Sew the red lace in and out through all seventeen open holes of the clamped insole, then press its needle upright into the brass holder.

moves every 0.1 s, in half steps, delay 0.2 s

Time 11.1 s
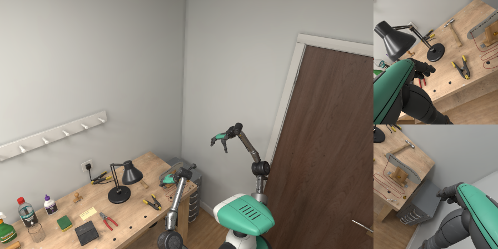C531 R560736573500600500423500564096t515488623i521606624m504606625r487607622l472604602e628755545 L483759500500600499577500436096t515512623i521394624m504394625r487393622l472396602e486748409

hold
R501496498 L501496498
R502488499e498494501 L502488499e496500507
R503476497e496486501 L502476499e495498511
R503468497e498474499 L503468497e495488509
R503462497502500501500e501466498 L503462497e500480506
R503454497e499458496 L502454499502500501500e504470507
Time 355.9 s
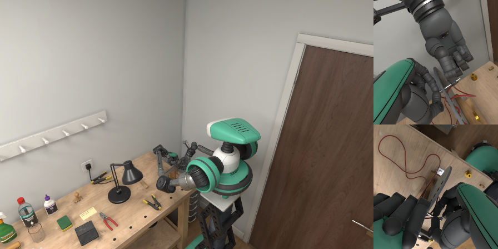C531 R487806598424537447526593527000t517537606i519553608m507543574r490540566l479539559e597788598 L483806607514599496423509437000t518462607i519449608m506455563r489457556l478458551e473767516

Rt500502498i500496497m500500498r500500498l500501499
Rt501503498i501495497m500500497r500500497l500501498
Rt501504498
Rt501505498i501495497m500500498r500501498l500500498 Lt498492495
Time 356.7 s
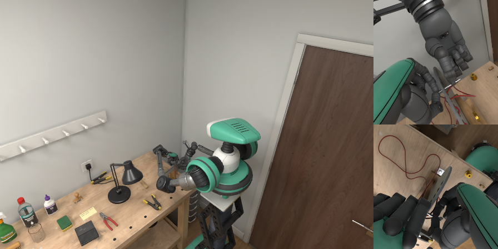C531 R487806598424537447526593527000t518538606i520551608m507543570r490541562l479540556e597788598 L483806607514599496423509437000t517462607i519448609m506455563r489457556l478458551e473767516

Rt501508496i501492495m500500499l500501499 Lt500503500i499497500
Lt500506501i499492500m500501504r500501502l500501501
Rt501510495i501490494m500501498r500501499l501501499 Lt500507500i499491500m500502507r501502506l501502505
Lt500504499m500501505r500500505l501501503
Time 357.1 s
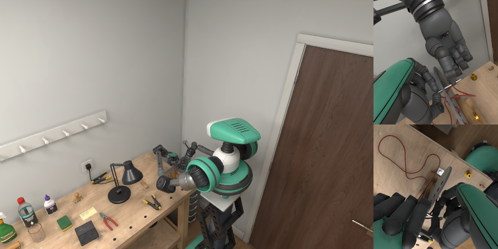C531 R487806598424537447526593526000t518538606i522551609m507543569r490541561l478540555e597788597 L483806607514599496423509437000t518465607i519446608m506455563r489457556l478458551e473767516

Rt501511494i499489492r499501498l500500499 Lt500500499m500500506r500501503l501501505
Lm500500505r500500502l501501504
Rt502512493i502488491m500500499l500500499 Li500500499r500500502
Lm500500502r500500502l500500502
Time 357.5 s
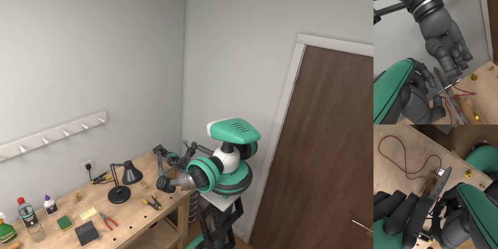C531 R487806599424537447526593526000t517539606i519551609m507544567r490542559l478541554e597788598 L483806607514599496423509437007t518469606i518438608m506457572r490459562l479460557e473767516

Rt503513492i503487490m500500499r500500499 L498496499r500500502
L496488501r500500502l500500501
R503500497t503514491i503486489m500500499l500500499 L491480502500496500500
R509500490 L484476498498492501500r500501501
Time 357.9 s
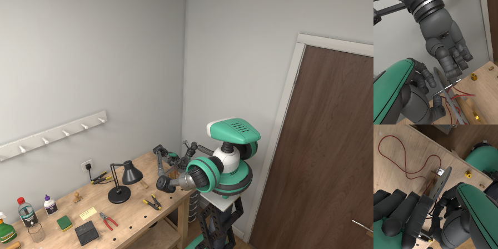C531 R487806598424537447526593526000t517539606i519551609m507544566r490542558l478541553e597788598 L482805607514599496423509437006t518468606i518438608m506457574r490459564l478461559e473767516

R514498485502500501500t503516490i504485488m500500498r500501499l500501499 L476476489494484500500r500501501
R522496481504498501500 L470474481492478500500
R526494482508492500500t503517489i504484487r500501498l501501499 L463476476490472497500
R526492488513488499500 L460480473488470499500e478492465
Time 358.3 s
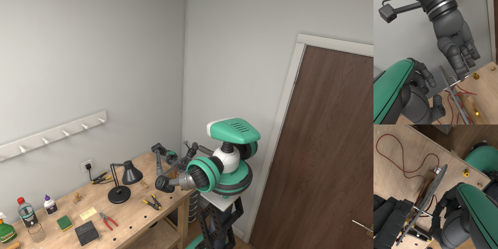C531 R490805596424537447526592528000t517539606i519551609m507545564r490542557l478542552e600789596 L478801606515599494430506429006t518468606i518438608m506457574r490460566l478461559e470766514

R523488498518482501500 L458482470486468498500
R521486506522478504500 L456482470486466496500
R518484509524474504500 L456482470486466496500
R518484509526474505500e518480532 L456482470486466496500
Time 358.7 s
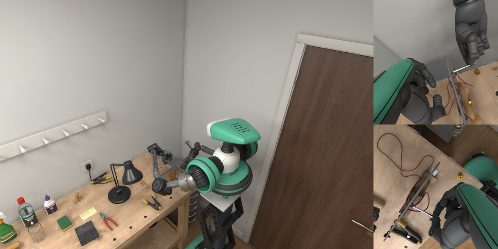C531 R495803595430543443521588542000t517539606i519551609m507544564r490543556l478542551e604788599 L469797599518598489448500415006t518468606i518438608m506457574r490460566l478461559e466765507

R518482511527472507500 L457482468486468498500
R519482513525472509500 L457482468484468498500
R520484512524472511500 L463482467484468498500
R520484512524472511500 L467480468486466498500
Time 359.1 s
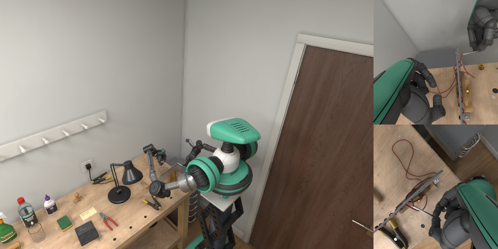C531 R499801597438550440509581558000t517539606i519551609m507544564r490543556l478542551e607784604 L461793594523596485466493406006t518468606i518438608m506457574r490460566l478461559e464763502

R518484509526472511500 L476480465486466498500
R516482509526472511500 L488478461486468498500
R514482510527474509500 L499478458485468500500
R508480508527474509500 L508476456485466500500
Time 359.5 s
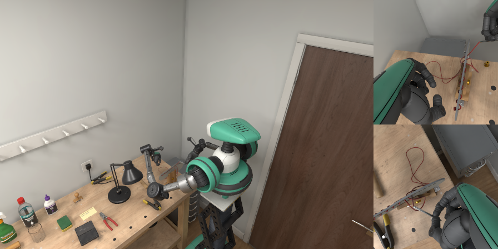C531 R504797599447558438488567573000t517539606i519551609m507544564r490543556l478542551e614780609 L455789585529594481493482402006t518468606i518438608m506457574r490460566l478461559e461761494

R502480507528476510500 L517476461485466500500
R494480507529478508500 L522480466487466503500
R488478507529480506500 L527484476487466503500
R482478505530480504500 L532492488487464503500
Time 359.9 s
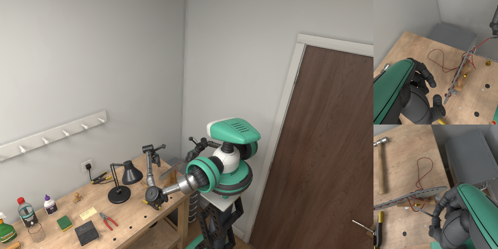C531 R505794601453566441472552581000t517539606i519551609m507544564r490543556l478542551e616777612 L458785578533592479514474404006t518468606i518438608m506457574r490460566l478461559e460760487

R481478503532482503500 L541500503487464503500
R481478503533484501500 L546506514487466503500
R481478503532484498500 L548508521487466501500
R481478503532484498500 L548510523489466501500
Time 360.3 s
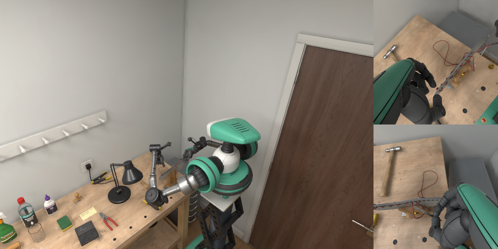C531 R501790602460579453459530586000t517539606i519551609m507544564r490543556l478542551e610775617 L466784577536591480541465415006t518468606i518438608m506457574r490460566l478461559e461761486

R482480499532484496500 L544510522489468501500
R481484495535484495500 L542508520489470501500
R478488488533484494500 L533506515492476500500
R478492484533484494500 L524504511494484500500
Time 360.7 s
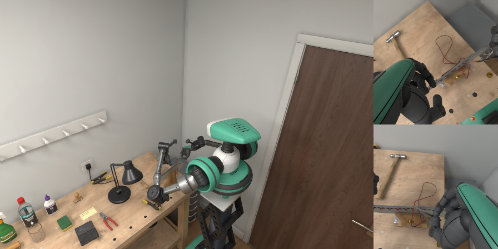C531 R497786603467589469449511585000t517539606i519551609m507544564r490543556l478542551e603773619 L476786581540590482559460430006t518468606i518438608m506457574r490460566l478461559e463764494

R479494480533484494500 L513504506496492501500
R479496478530482496500 L506502502498496499500
R482498476528482497500
R483500479526482497500
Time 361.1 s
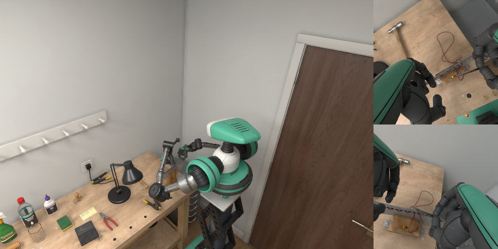C531 R493785600473595486439494579000t517539606i519551609m507544564r490543556l478542551e594772620 L479786583541589482565458436006t518468606i518438608m506457574r490460566l478461559e464764497

R488500484521484498500e479490507
R491500489515488500500e488490507
R496500493
R499498498502496501500
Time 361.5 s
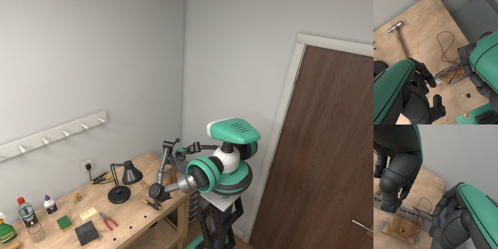C531 R490785597476597498431484571000t517539606i519551609m507544564r490543556l478542551e590771621 L479786583542589482564457436006t518468606i518438608m506457574r490460566l478461559e464765497

R501500498
R500500500500500500500
hold
hold
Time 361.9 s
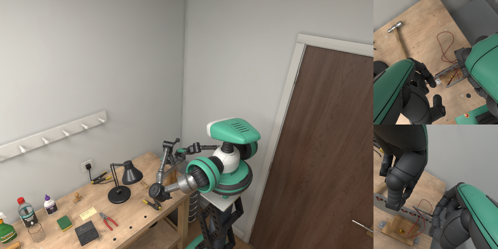C531 R490785596476597499430483569000t517539606i519551609m507544564r490543556l478542551e590770621 L479786583542589482564457436006t518468606i518438608m506457574r490460566l478461559e464765497

L503500503
L506500508
L513500514
L520500520502498499500
L521500520
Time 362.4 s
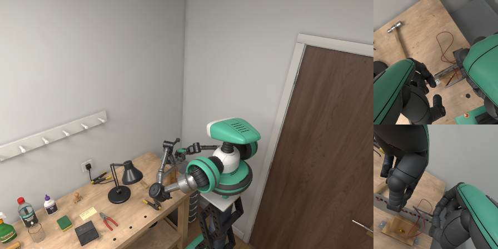C531 R490785596476597499430483569000t517539606i519551609m507544564r490543556l478542551e590770621 L480786584542589482564457436006t518468606i518438608m506457574r490460566l478461559e464765499

L520500518
L513500512
L507500506
L501500502
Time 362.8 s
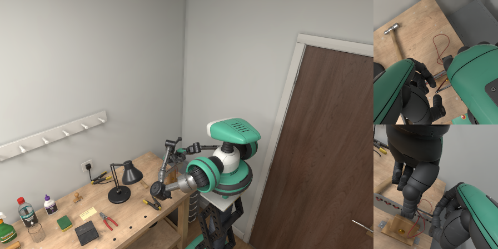C531 R490785596475597499430483569000t517539606i519551609m507544564r490543556l478542551e590770621 L484787587542589484565458437006t518468606i518438608m506457574r490460566l478461559e465765501

L500500500502500499500
L500500500
hold
Lt500497500i500502500
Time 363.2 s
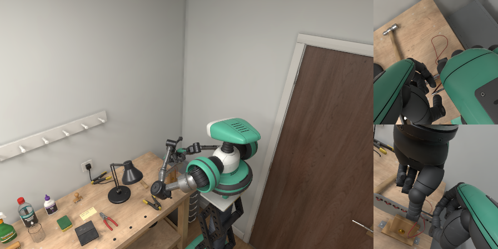C531 R490785596475597499430483569000t517539606i519551609m507544564r490543556l478542551e590770621 L485787588543589485564458436006t518468606i518438608m506457574r490460566l478461559e466766502

Lt499495500i500505500
hold
Li501505500
Lt500499500i500505500
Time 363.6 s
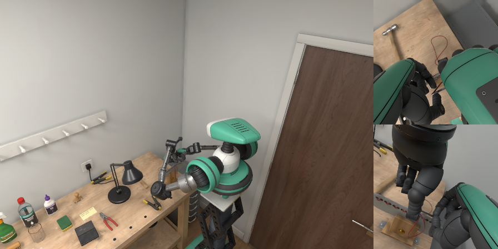C531 R490785596475597499430483569000t517539606i519551609m507544564r490543556l478542551e590770621 L485787588543589485564458436000t517464606i518441608m506457574r490460566l478461559e466766502

Li501505500
Lt501498500i501505500
Lt500497500
Lt500496500i499500500
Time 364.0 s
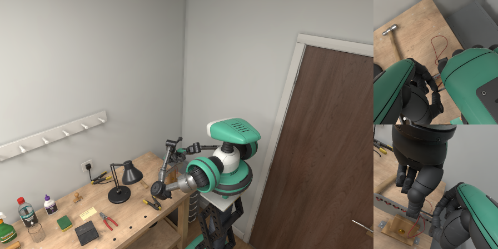C531 R490785596475597499430483569000t517539606i519551609m507544564r490543556l478542551e590770621 L485787588543589485564458436000t517463607i519447608m506457574r490460566l478461559e466766502

Lt500497497i500504497
Lt501498497m500500498r500500498l501500499
Lt501497498i501506497l501500498
Lm500500498r500499498
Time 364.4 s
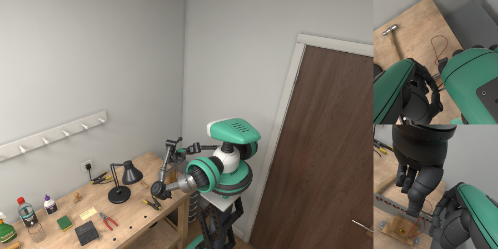C531 R490786596476597499430483569000t517539606i519551609m507544564r490543556l478542551e590770621 L485787588543589485564458436000t517462606i519448608m507457573r490460565l479461559e466766502

Rt502513492i503487491 Lt501495498m500500498r500499498l500500498
Rt501505497i501495497 Li501506497
Rt500499500i500501500 Lt500494497i501506496m500499498r500500498l500499498
hold
Rt500498500i500502500 Lt501492496i502507495m500500498
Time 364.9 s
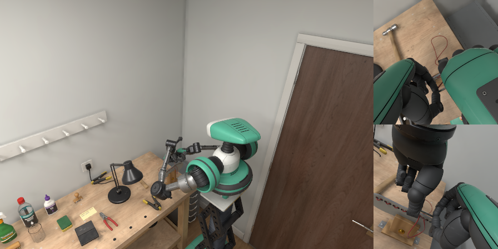C531 R490785596475597499430483569000t516538606i519551609m507544564r490543556l478542551e590770621 L485787588543589485564458436000t518462606i519449608m507457570r490459562l479461557e466766502

Rt500497500i499503500
Rt500494500i499507500m500500502r500499501l500499501
Rt501492500i499510499m500499505r500498504
Rt501495500i499507499m500500506r500499503l501498504 Lt501491495i498508495m500500499r500499499l500500499
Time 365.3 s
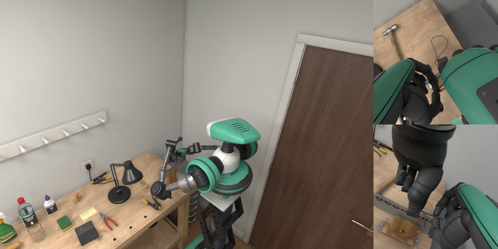C531 R490785596475597499430483569000t516536606i519554609m507544564r490543556l478542551e590770621 L485787588543589485564458436000t518462606i522449608m507456568r490459561l479460555e466766502

Rt501500500m499500506r500499506l501498506
Rm499500505r500499505 Lt502490495i499509494r500499498
Rm500500502r500499505l500499504
Rm500500502r500500502l500500502 Lt503489494i502511492m500499499l500500499
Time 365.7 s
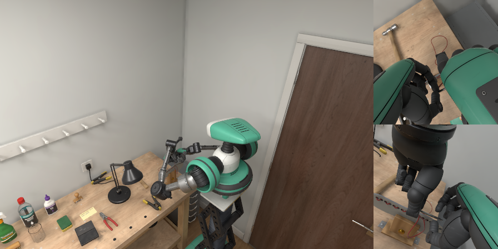C531 R490785596475597499430483569007t517531606i518563608m506544571r490541562l479539557e590770621 L485787588543589485564458436000t516462606i519448608m507456567r490458560l478460555e466766502

Rm500500502r500500502
R502498501 Lt503488493i502512491m500500499r500500499
R509496506
R515492512 L500496500t503486492i502513490m500500499l501499499
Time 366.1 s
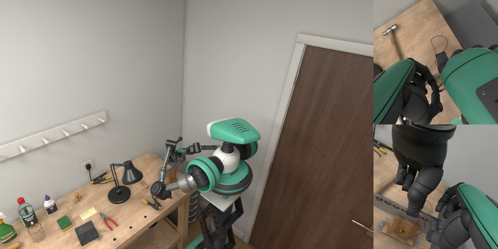C531 R490785596475597499430483569007t518532606i518563608m506543573r490540565l479539559e590770621 L485787588543589485564458436000t517461606i520448608m507456566r490458559l478460554e466766502

R523490523500496500500 L500484500503498497500
R527488530500492500500 L501468498506498491500t504485491i503514489m500499498r500499499l500499499
R523490537501486498500 L501446496512500487500
R515492537499478498500 L503426497517500482500t504484490i503515488r499499498l500500499e490490491
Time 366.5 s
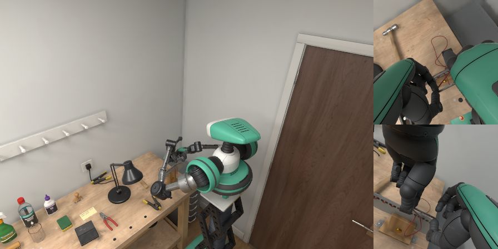C531 R492784599475597499429483568006t518532606i518563608m506543574r490540566l479539559e593769623 L484786588544589485564458436000t517461606i519448608m507456566r490458558l479459553e466766502

R505496536497470495500 L505410497521500477500e480478488
R494500536498466493500 L509400498522500473500t504483490i504516488m500500499l500500499e476470489
R487504534497464489500 L511394499524500473500e484476498
R483506533493464486500 L513392499523502475500
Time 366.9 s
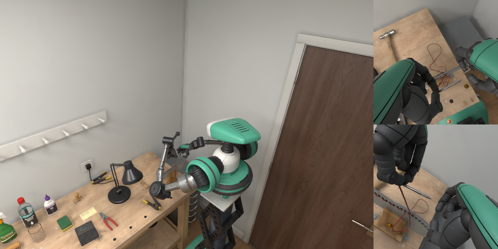C531 R496783607479598494417485554006t518532606i518563608m506543574r490540566l479539559e604762628 L486769588556583497558458431000t517461606i519448608m507455564r490457557l478459552e462762499

R480508530492464485500 L513394497523502477500
R478510527491464487500 L511394497523502477500
R477512525491464489500 L510394494523502477500
R477514525491464489500 L506394493522500479500
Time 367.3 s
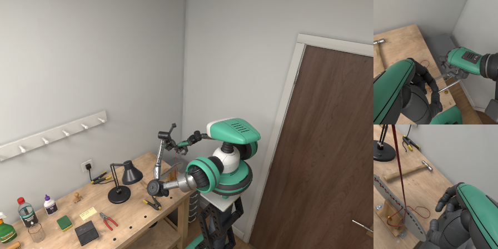C531 R493784613490599487406495535006t518532606i518563608m506543574r490540566l479539559e602758631 L489749588568573508552460424000t516461606i519448609m507455563r490457556l478458551e461759501

R475516522492464492500 L502392494524500480500
R475516522493464496500 L498392493524498480500
R478518521494464500500 L496392491524498480500
R479518517495464505500 L497392489524498482500
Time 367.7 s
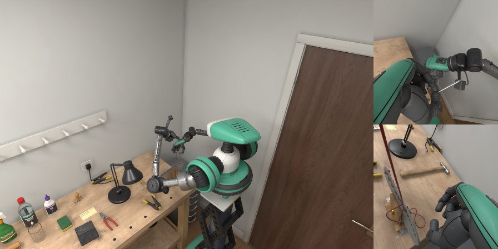C531 R489787617502598479401504509006t518532606i518563608m506543574r490540566l479539559e595757632 L490726588578560519546466418000t516461606i519448609m507455563r489457556l478458551e460756505

R478522513498462508500 L497392489524498482500
R479524509499462510500 L495392486526498482500
R479526507501462513500 L493394486526498482500
R479526507503464513500 L492394485524498482500
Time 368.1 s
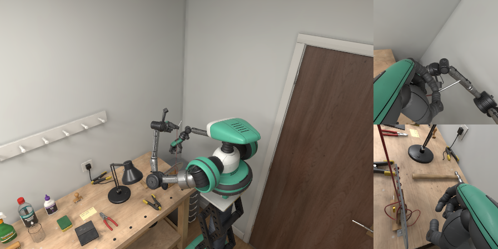C531 R483792621506597477402501479006t518532606i518563608m506543574r490540566l479539559e585758630 L490700586585543530543476413000t518461607i519448609m507455563r490457556l478458551e458749511

R479526507503464513500 L488394484524500482500
R479526507503464511500 L484394483526498482500
R482524505502466509500 L482396483526496482500
R482520505503470505500 L480396480526496482500e500464523
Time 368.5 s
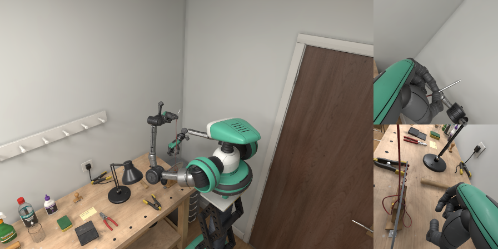C531 R479797623503598478411493454006t518532606i518563608m506543574r490540566l479539559e577758627 L487678583589526537541486410000t518461607i519448609m507455563r489457556l478458551e457742515

R486516505501476502500 L477396477525496484500e501462521
R491510504502484501500 L478396475525496484500e500462516
R496506501502490501500 L481396472525494484500e499460512
L483398471525494484500
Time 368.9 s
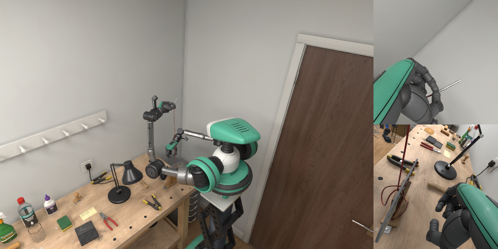C531 R475802624504598480422491438006t518532606i518563608m506543574r490540566l479539559e568756624 L483655579590508543543497410000t518461607i519448609m507455563r489457556l478458551e457733519

R500500500 L484398467525496486500
L485400465525498486500t502484490i504516487r500500499
L485400465525498484500
L485400463525498484500
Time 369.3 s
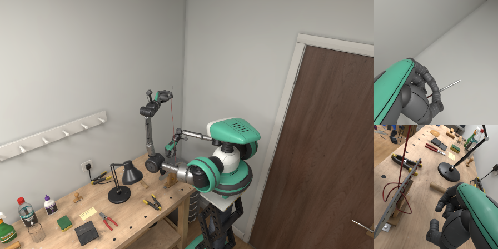C531 R475802624505598481424491435006t518532606i518563608m506543574r490540566l479539559e567756623 L479634573589491545546508411000t518461607i519448609m507455563r490457556l478458551e457724521

L486400461525498484500
L488402459525500484500
L490406460523500483500
L492410461523500483500
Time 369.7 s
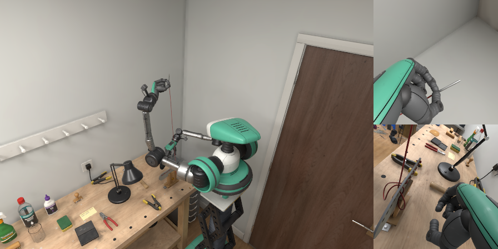C531 R475802624505598481424491435006t518532606i518563608m506543574r490540566l479539559e567756623 L476615566587476543548517414000t518461607i519448609m507455563r490457556l478458551e458716522

L493416459521500483500
L494422459521500485500
L496428460518498488500
L498432460516498488500
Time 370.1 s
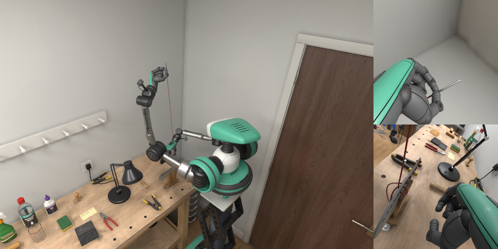C531 R475802624505598481424491435006t518532606i518563608m506543574r490540566l479539559e567756623 L474593557583458537550526417000t518461607i519448609m507455563r490457556l478458551e460704522

L499434458516498488500
L503436459517498490500
L508438456517498492500
L511440453517498492500
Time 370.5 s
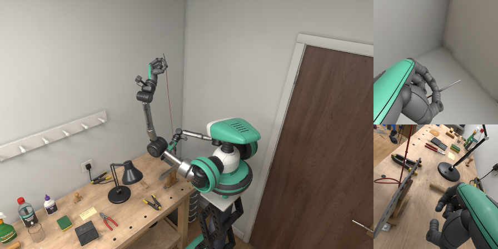C531 R475802624505598481424491435006t518532606i518563608m506543574r490540566l479539559e567756623 L473581549579449533553531421000t518461607i519448609m507455563r490457556l478458551e462697521

L514442450517498492500
L516444450514500493500
L517448451514500495500
L517454453514500495500
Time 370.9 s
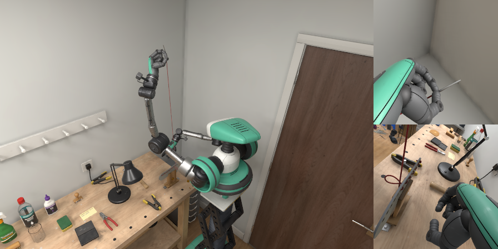C531 R475802624505598481424491435006t518532606i518563608m506543574r490540566l479539559e567756623 L475568540576441528556537426000t518461607i519448609m507455563r490457556l478458551e464690519

L518460457512500495500
L516466463511500497500
L512474472509498498500
L507482481
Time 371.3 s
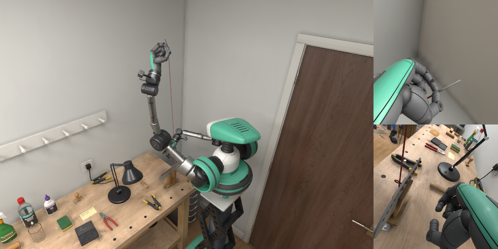C531 R475802624505598481424491435006t518532606i518563608m506543574r490540566l479539559e567756623 L478557529574436521557543430000t518461607i519448609m507455563r490457556l478458551e468682516

L505490491502500499500
L501496496
hold
L500500500i504517486
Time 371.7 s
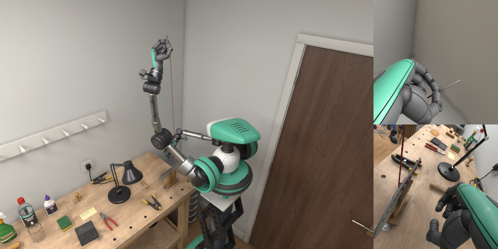C531 R475802624505598481424491435006t518532606i518563608m506543574r490540566l479539559e567756623 L480554526574435520558545431000t518461607i519448609m507455563r490457556l478458551e469680515

hold
hold
hold
hold
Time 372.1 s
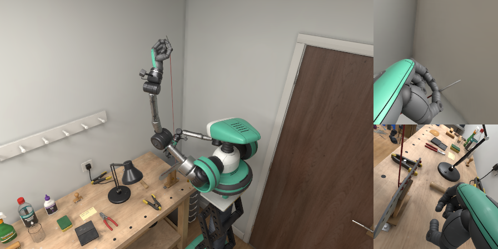C531 R475802624505598481424491435006t518532606i518563608m506543574r490540566l479539559e567756623 L480554526573435519558545431000t518461607i519448609m507455563r490457556l478458551e469680515

hold
hold
hold
hold
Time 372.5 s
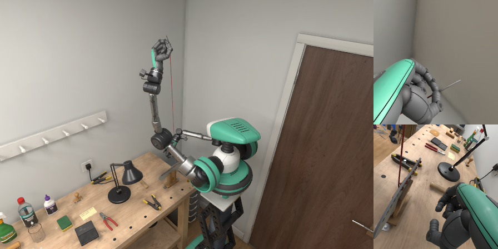C531 R475802624505598481424491435006t518532606i518563608m506543574r490540566l479539559e567756623 L480554526574435519558545431000t518461607i519448609m507455563r490457556l478458551e469680515

hold
hold
L498506508498500499500
L493516517496500501500
L486534536491500504500
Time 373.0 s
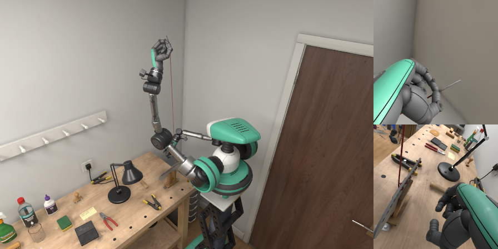C531 R475802624505598481424491435006t518532606i518563608m506543574r490540566l479539559e567756623 L480554526573435520558544431000t518461607i519448609m507455563r490457556l478458551e468680516

L480550552486500505500
L476566566482502505500
L476576572477502508500
L481584571477502510500
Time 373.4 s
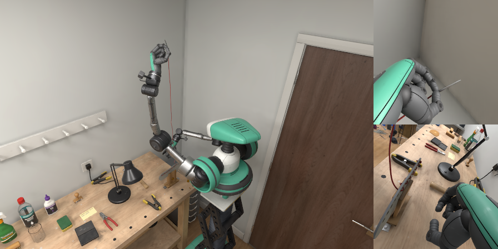C531 R475802624505598481424491435006t518532606i518563608m506543574r490540566l479539559e567756623 L477562534575438524557540428000t518461607i519448609m507455563r490457556l478458551e466685518

L489588565476502512500
L496590561477502515500
L501592556477502517500
L506596555477502517500
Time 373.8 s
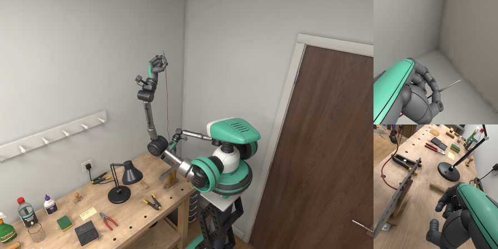C531 R475802624505598481424491435006t518532606i518563608m506543574r490540566l479539559e567756623 L473583551580450533553531421000t518461607i519448609m507455563r490457556l478458551e461699522

L509598552475500516500
L510598548473500515500
L513600543472500511500t501485490i504517485
L514602541469498506500
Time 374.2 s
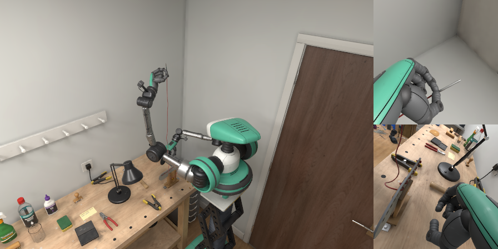C531 R475802624505598481424491435006t518532606i518563608m506543574r490540566l479539559e567756623 L474601561584463540550523416000t518461607i519448609m507455563r490457556l478458551e459709523

L514602539466498501500
L517602538463498498500
L517604536464496496500
L518606534464496496500
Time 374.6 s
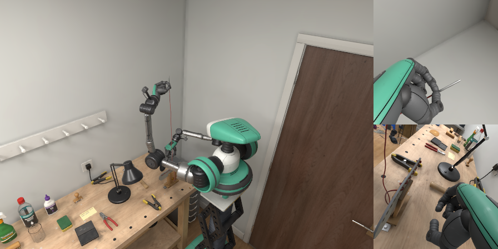C531 R475802624505598481424491435006t518532606i518563608m506543574r490540566l479539559e567756623 L477623569584475547550505414000t518461607i519448608m507455563r490457556l478458551e457721521

L518606532462496496500
L521604529462496496500
L524604525462496496500
L525606523462496496500
